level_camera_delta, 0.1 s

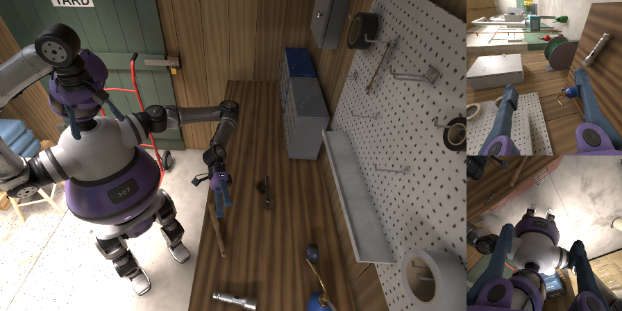R -360 421 531, 0 100 0, -76 0 -66, 100. L -37 739 474, 18 27 -95, -28 94 21, 100. Camera 1061, 0 71 70, 100 1 0

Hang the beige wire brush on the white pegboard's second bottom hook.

R500500500 L499551508516483535500
